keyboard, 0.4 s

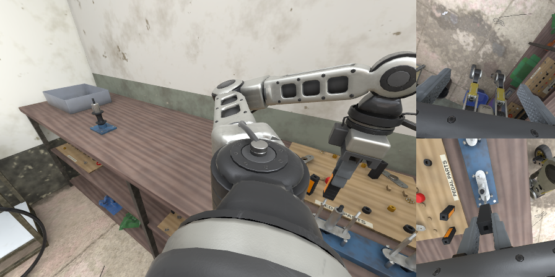R 281 258 263, 0 100 0, -54 0 -84, 20. L -426 97 -83, 0 100 0, 27 0 96, 110. Base. Head -74 32. Camera 455, 0 52 85, 100 0 0

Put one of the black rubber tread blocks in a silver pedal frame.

R> f15 w1 x10
